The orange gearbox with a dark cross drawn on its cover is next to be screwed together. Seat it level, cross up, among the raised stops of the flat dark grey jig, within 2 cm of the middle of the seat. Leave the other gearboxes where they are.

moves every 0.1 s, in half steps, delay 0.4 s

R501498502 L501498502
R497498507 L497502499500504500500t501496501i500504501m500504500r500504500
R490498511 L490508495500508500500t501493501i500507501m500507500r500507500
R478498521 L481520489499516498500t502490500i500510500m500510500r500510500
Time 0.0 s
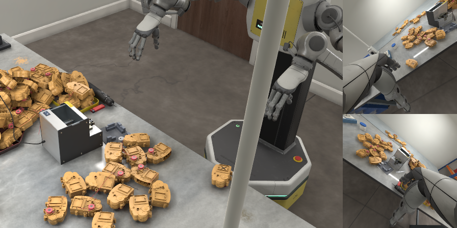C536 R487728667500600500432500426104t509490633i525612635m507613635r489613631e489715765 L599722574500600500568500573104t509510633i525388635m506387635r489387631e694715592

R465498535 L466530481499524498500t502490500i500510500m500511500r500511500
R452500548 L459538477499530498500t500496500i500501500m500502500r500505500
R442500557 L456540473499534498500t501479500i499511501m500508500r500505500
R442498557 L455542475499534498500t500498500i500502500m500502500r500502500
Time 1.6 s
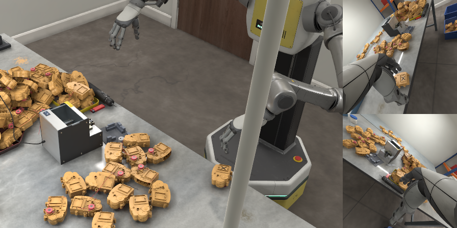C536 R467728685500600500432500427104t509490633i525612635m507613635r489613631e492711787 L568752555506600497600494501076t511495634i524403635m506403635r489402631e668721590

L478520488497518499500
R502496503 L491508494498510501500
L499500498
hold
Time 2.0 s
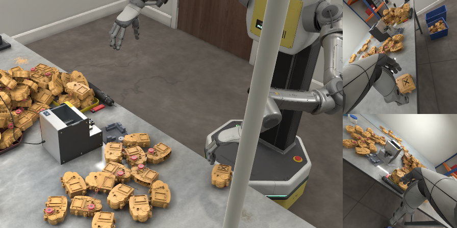C536 R467728685500600500432500426104t509490633i525612635m507613635r489613631e491711787 L558762549507600496597492477076t511495634i524403635m506403635r489402631e651719591

hold
hold
hold
hold
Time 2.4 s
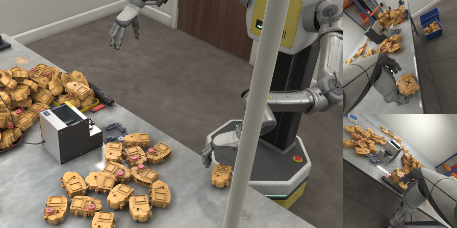C536 R467728686500600500432500426104t509490633i525612635m507613635r489613631e492710787 L555764547507600495595492471076t511495634i524403635m506403635r489402631e644718592

R506496501 L506496501
hold
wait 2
L501508502
L501520502
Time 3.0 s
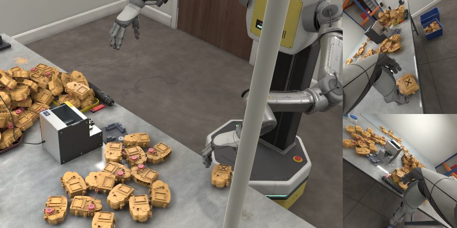C536 R467728686500600500432500426104t509490633i525612635m507613635r489613631e492710787 L556763547507600495595492471076t511495634i524403635m506403635r489402631e645718592

L503532501
L502536499i500503501m500502500r500502500
L502532499497500499500t501496500i500507501m500505500r500505500
L503524501t501493500i500510500m500508500r500508500
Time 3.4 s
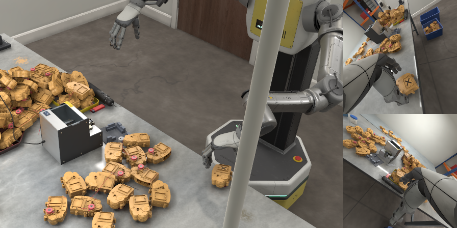C536 R467728686500600500432500426104t509490633i525612635m507613635r489613631e492710787 L556765547507600495595492471076t511495634i524403635m506403635r489402631e645718592

Lt502490500i500510500m500510500r500510500
Lt502490500i500504500m500510500r500511500
L501498502t501492500i500504500m500505500r500505500
Lt500494499i500505499r500505500
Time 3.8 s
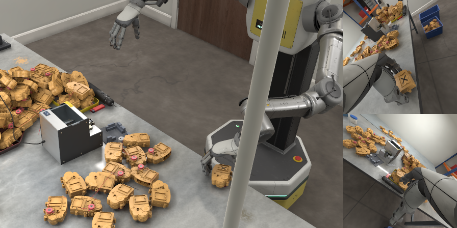C536 R467728686500600500432500426104t509490633i525612635m507613635r489613631e492710787 L555772547507600494595491471070t511493634i524408636m506406635r489405631e644721594

Lt501476496i499515497m500507498
Lt504459489i499524495m500512497r500506499
Lt504453485i498526493m500513496r500507499
Lt505454485i498527493m500515496
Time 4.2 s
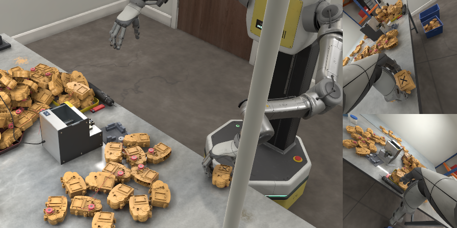C536 R467728686500600500432500426104t509490633i525612635m507613635r489613631e492710787 L555773547507600494595491471056t513486634i524415636m506414636r489415631e643722594

Lt504460489i498524495m500514497r500506499
L502488503t503465491i499521496m500512498r500505499
L501476504t502472494i499517497m500510498r500504499
L494456509500496500500t501479497i499513499m499507499r500503500
L485442514500492500500t501485498i499510499m499506499r500502500
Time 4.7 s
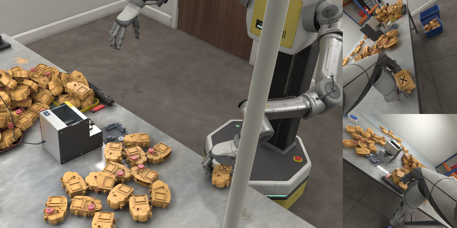C536 R467728686500600500432500426104t509490633i525612635m507613635r489613631e492710787 L555774547507600494595491471052t513484634i525417635m507415635r489417631e643722594

L468450531500488500500t500488498i499507499m500504499r500501500
L447466551502484499500t500490499i499505499
L433484563502480499500t501487499i499507499
L427494567500476500500t501479497i499511498m500506499r500502500
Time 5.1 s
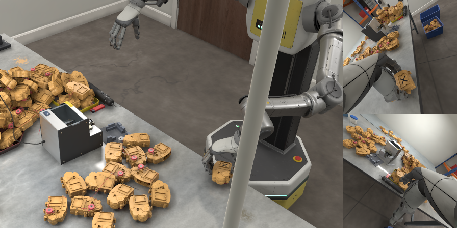C536 R467728686500600500432500426104t509490633i525612635m507613635r489613631e492710787 L555769548507600494596491472053t513485634i525417635m507415635r489417631e644721593

L428498569500476500500t503468494i499517497m500509498r500504499
L426498570500478500500t503465492i498519496m500510498
L426498570498478501500t503466493m499511498
L426498570498476501500t503468493m499510498
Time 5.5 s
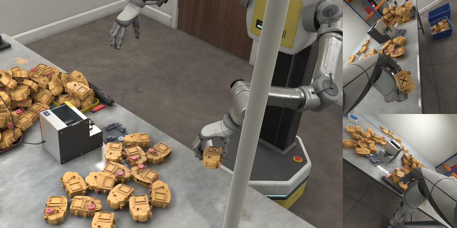C536 R467728686500600500432500427104t509490633i525612635m507613635r489613631e492710787 L544761558509599495598490484054t513486634i525417635m507415635r489417631e640720594

L428498569500476500500t502470494i499517497
L428498569500478500500t502472494i499516497m500509498r500503500e434496538
L428498569500478500500t502474495i499515497m500508498e432492542
L429496568500476500500t501476496i499513498r500502500e429492549
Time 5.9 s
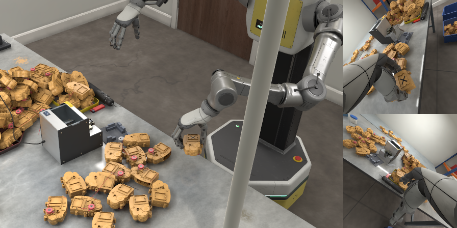C536 R467728686500600500432500426104t509490633i525612635m507613635r489613631e491710787 L527761573510599497599490502053t513485634i525417635m507416635r489417631e629723600

L428496569500476500500t501477496m500507498e425488556
L426498570498478501500t501478497m500507499
L429500568498478501500t501478497i499512498
L433504565500478500500t501478497
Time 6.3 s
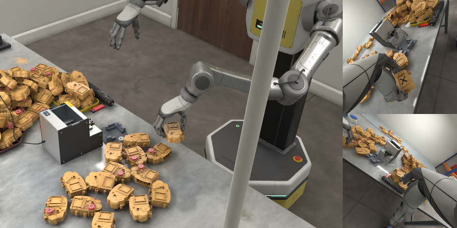C536 R467728686500600500432500427104t509490633i525612635m507613635r489613631e492710787 L511761588511599499597489519053t513485634i525417635m506416635r489417631e615723608

L447518551500482500500t501477496i499513498
L464532536498486501500t501477496
L480532520498492501500t501477496
L492522513498496501500t501475496i499514498m500508498
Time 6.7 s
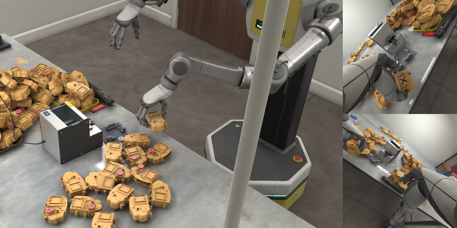C536 R467728686500600500432500427104t509490633i525612635m507613635r489613631e491710787 L494761603512599501592489537053t513486634i525417635m506416635r489417631e599720621

L501510504t501474496r501503500
Lt501474495
Lt501475495
Lt501475495
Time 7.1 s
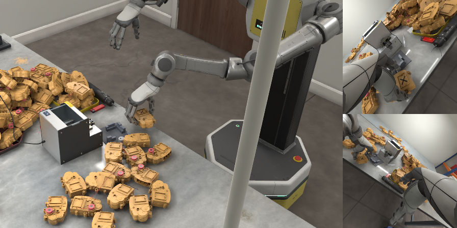C536 R467728686500600500432500427104t509490633i525612635m507613635r489613631e491710787 L484767612512599503588488546053t513486634i525417635m506416636r489417631e589718634

L503498501t501476496
L503506501t501476496
L503516501t501476496
L504520499500498500500t501477497i498513498r500503499
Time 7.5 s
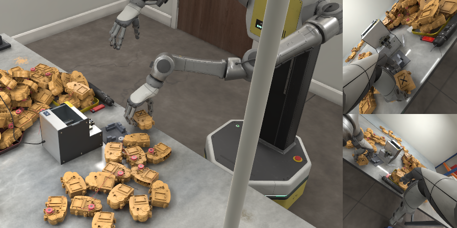C536 R467728686500600500432500426104t509490633i525612635m507613635r489613631e491710787 L484769612512599502587489547053t513486634i525417636m507416635r489417632e589718635

L503518501t501482498i499510499m500506499e492492510
L504510502t500494500i500503500m500502500r500501500e492490503
L506500501500500500500t500499500i501500500m500499500r500499500e495492503
L506500501t500500499i500499500e493494507
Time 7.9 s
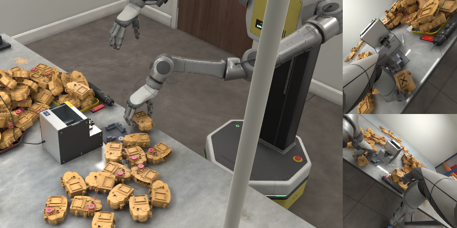C536 R467728686500600500432500427104t509490633i525612635m507613635r489613631e491710787 L483771612512599502587488547053t513486634i525417636m507416635r489417632e588719636

Li500499500m500499500r500498500e494496509
Lt500501500i500499500m500499500
Lt500502500i500497500m500496500r500496500
Lt499505501i500492500m500494500r500492500
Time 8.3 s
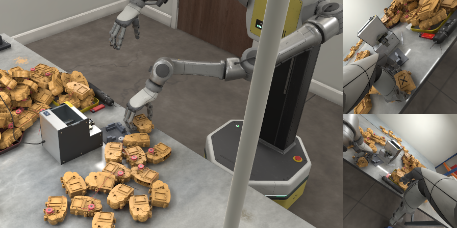C536 R467728686500600500432500426104t509490633i525612635m507613635r489613631e491710787 L483774612512599502587488548055t512487634i525417636m507415636r489417631e588718636

Lt499505500i500491500m500492500r500491500
Lt500503500m500495500
L507496500
Lt500499500
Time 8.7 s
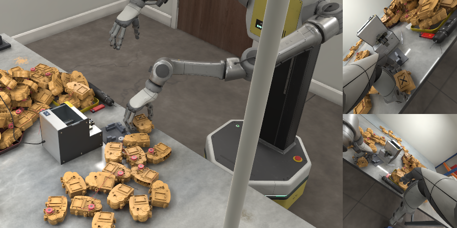C536 R467728686500600500432500426104t509490633i525612635m507613635r489613631e491710787 L483774612512599502587488548059t512489634i525415636m507413636r489414631e588718636

hold
Li499500500
hold
L504496502t500502500i500498500m500498500r499497500
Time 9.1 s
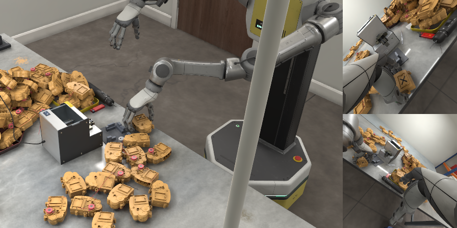C536 R467728686500600500432500426104t509490633i525612635m507613635r489613631e491710787 L484774612512599502587488548071t511493634i525406636m507406636r489406631e588718636

L504486502t499505500i500494500m500494500r499494500
L506470501t499505500r500494500
L509448499
R503498498t500502501i500498501m500498500r500498500 L518434495
R507502488500502500500t501505501i500495501m500494500r500495500 L545438480500496500500t500501500
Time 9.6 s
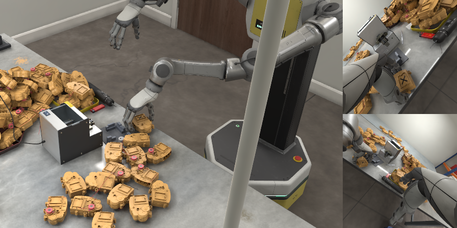C536 R467728686500600500432500426104t509490633i525612635m507613635r489613631e491710787 L484773612512599502587488548072t511493634i525405636m507405636r489404631e588718636

R510508475499504498500t501508500i500492500m500491500r500491500 L572448467498494501500e559510426
R514518452498506497500t502510500i500492499m500490500r500490500 L590462458499494503500
R518528433497508495500t502509500m500495500r500490500 L596468457501494502500
R522536416497512495500t501504500i500499499m500495500r500495500 L598470456501492502500
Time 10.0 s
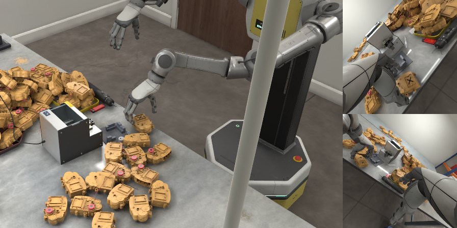C536 R467728685500600500432500427103t509491633i525610635m507612635r489612631e491710787 L486762611512599502587489548081t511498634i525400636m507400636r489399631e590716631

R525540410495514496500t500503500i500497500m500496500r500497500 L598470456500492500500
R527542406494514494500t500504500i500496500m500499500 L598472456500494500500
R527540406496512493500t501515500i500490501m500497500 L599472457500494500500
R524540405496512493500t500503500i500498500m500499500 L599470457500492500500e578500459
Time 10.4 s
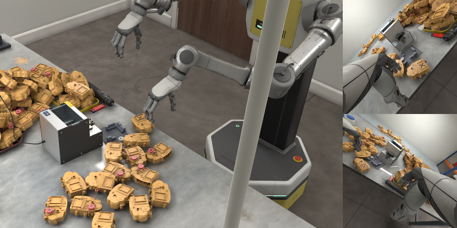C536 R470733673504600498428502431082t511503634i525600635m506602635r489600631e490715777 L505754602509600501584492553082t511498634i525400636m507400636r489399631e607721614

R526542404494514494500t499496500i500501500 L594470458500492500500
R527544406494514494500t499492500 L585474461500494500500
R527544406494514494500i500502500 L572480467503496501500
R524542405494514494500 L551484476502496499500
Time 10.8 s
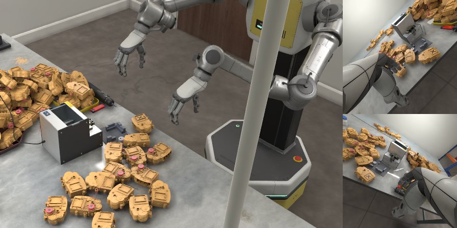C536 R475743652509599495422504438068t512512634i525594636m506598635r489598631e492723757 L525748593507600501582494557082t511498634i525400636m507400636r489399631e625725603

R524540408494512494500 L532490486
R521538419495512496500
R517530431493510497500e531502437
R513520454496508498500 L501498502500500500500
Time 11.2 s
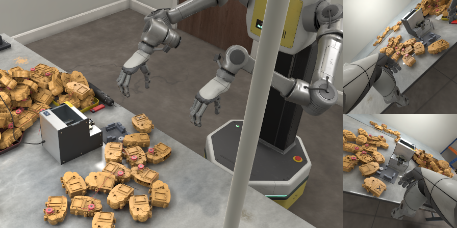C536 R480753631514599491416507446076t511505634i525597636m506598635r489598631e498729737 L542743584506600501579495561082t511498634i525400636m507400636r489399631e640725596

R507510474
R505504490497502499500
hold
R499498503
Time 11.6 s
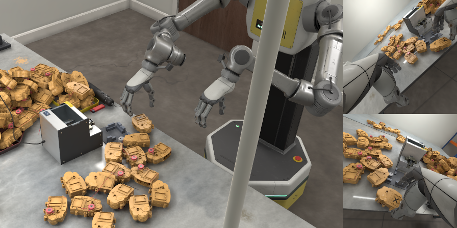C536 R485760614517598487412508453076t511505634i525597636m506598635r489598631e505731721 L545742583506600502579494561082t511498634i525400636m507400636r489399631e643725595

hold
hold
hold
R499498503 L499498503
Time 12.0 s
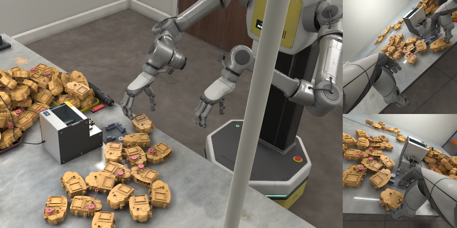C536 R485762611517598486412509454076t511505634i525597636m506598635r489598631e507731717 L545742583506600502579494561082t511498634i525400636m507400636r489399631e644725595

hold
R499498503 L499498503
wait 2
R501500502
R501508502
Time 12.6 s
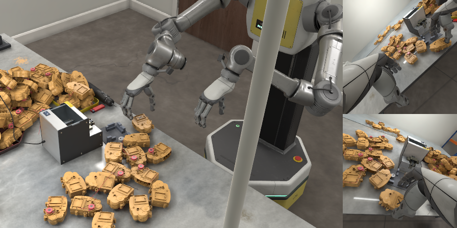C536 R485762611517598485411508454076t511505634i525597636m506598635r489598631e507731718 L544742583506600502579494561082t511498634i525400636m507400636r489399631e643725595

R502518503
R501530504
R499538503t500501500i500499500m500498500r500498500
R501534502500502500500t501504500i500495500m500495500r500495500
R501522502t501508500i500492500m500492500r500492500
R501510502t502510500i500490500m500490500r500490500
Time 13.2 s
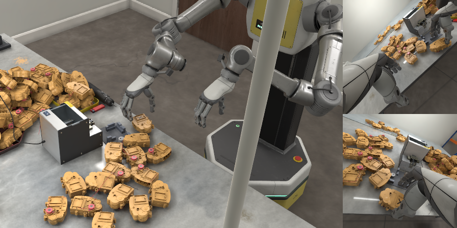C536 R485764611517598486411508454076t511505634i525597636m506598635r489598631e507732718 L544742583506600502579494561082t511498634i525400636m507400636r489399631e643725595

R502502503t502510500i500490500m500489500r500490500 L501498502
Rt500505500i500497500m500498500r500495500
Rt501520497i499490499m500495499r500496500
Rt503538490i499481496m500491497
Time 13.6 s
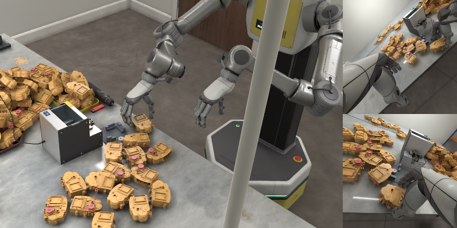C536 R485771611517598486411509455068t512509634i525592636m506593635r489593631e509735718 L544742583506600502579494561082t511498634i525400636m507400636r489399631e643725595

Rt504546485i498474494m500486496r500493499
Rt504543486r500492499
Rt504543486i498472493m500483496
R501496502t503537489i499476495m500485497r500494499
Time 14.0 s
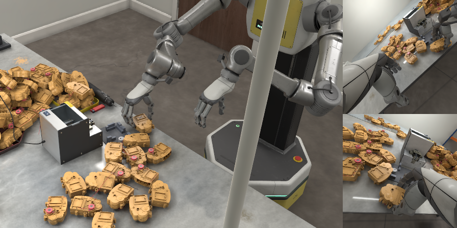C536 R485772611517598486411508455055t513515634i525586636m506587635r489585631e509736719 L544742583506600502579494561082t511498634i525400636m507400636r489399631e643725595

R500488500t502530493i499481497m500488498
R497474499t501524495i499486498m499491499r500496499
R493454497t501518497i498490499m499493499r500497500
R488438493501498502500t500514498i499492499m500494499r500498500
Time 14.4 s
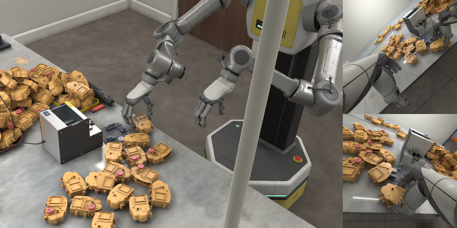C536 R485772612517598486411509455052t513518634i525585635m507587635r489584631e509736719 L544742583506600502579494561082t511498634i525400636m507400636r489399631e643725595

R471438481505492508500t500512498i499493499m500495499
R453450468511488517500t501517498i499491499m500494499e497434452
R442472459516484521500t501525495i499486498m500491498r500496499
R434492457516482521500t502534493i499482497m500489498r500495499
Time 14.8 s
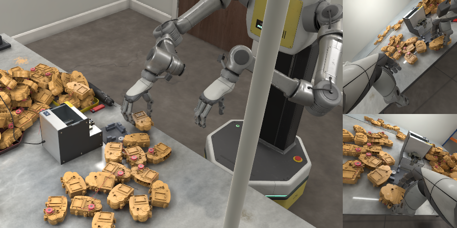C536 R484767611517598486411508455053t513516634i525585635m506586635r489583631e508733718 L544742583506600502579494561082t511498634i525400636m507400636r489399631e643725595

R439508461512486518500t503535492i499481497
R449518469507490514500t503535492m499489498
R466520481504494509500t502533493i498482497
R483516492t502530493i498484497m500490498r501496500
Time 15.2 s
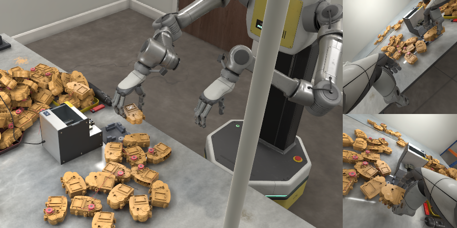C536 R474757605508600495415504448053t513515634i525585635m507586635r488583631e508721708 L544742583506600501579494561082t511498634i525400636m507400636r489399631e643725595

R494508499t502528494i498485497m500491498
R498502504t501525495i499487498r501497500
R501500504t501524496m500492498
Rt501523496i499488498
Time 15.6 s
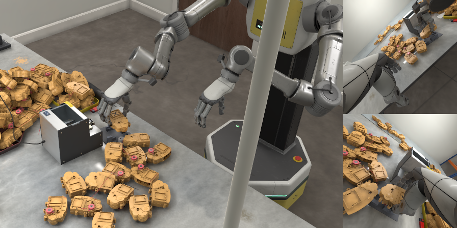C536 R462760598499600503419501441053t513516634i525584636m506585635r488583631e515713696 L544742583506600502579494561082t511498634i525400636m507400636r489399631e643725595

Rt501522496
Rt501522496i499489498
R503498505t501523496i499488498
R504498507t501526495i499487498r500496499
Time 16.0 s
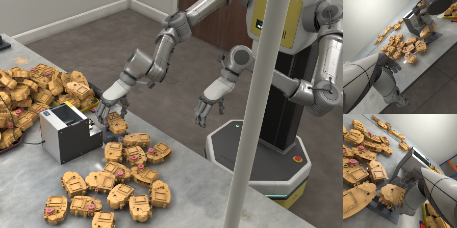C536 R461762597498600502419500441053t513515634i525584635m507585635r489583632e516713694 L544742583506600502579494561082t511498634i525400636m507400636r489399631e643725595

Rt502529494i499485497m499491498
Rt502529494
Rt502529494i498485498
Rt502528494m500491498
R502498503t502528494
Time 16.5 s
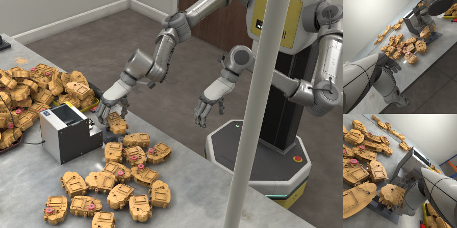C536 R461762597497600502419499441053t513515634i525584635m507585635r489583632e516713695 L544742583506600502579494561082t511498634i525400636m507400636r489399631e643725595

R502504503501502502500t502528494
R502508503503502501500t501527495
R502508503503502501500t501527495i499486497
R505508504t501526495
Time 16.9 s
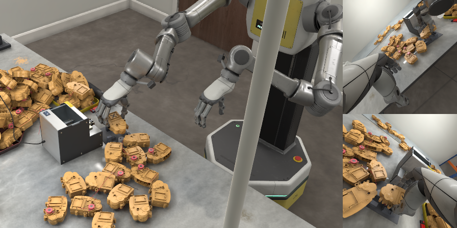C536 R461762597498600502419499441053t513515634i525584635m506585635r489583631e516713695 L544742583506600502579494561082t511498634i525400636m507400636r489399631e643725595

R503508505t501525496i499487498m500492499r500497500
R504506502t501525495
R504504499t501525495
R508500497497500499500t501526495
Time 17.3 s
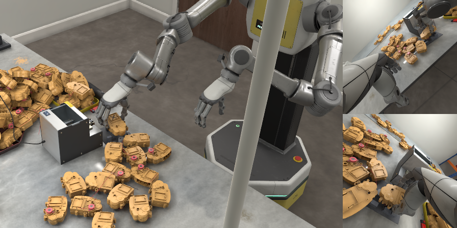C536 R461764597497600504419500442053t513515634i525584636m506585635r489583631e518713693 L544742583506600502579494561082t511498634i525400636m507400636r489399631e643725595

R509498496t501526495i499486498m500491498r501496499
R507500500495500496500t501527495i499485498
R503504505486500490500t501527495
R498508511481500486500t501527495
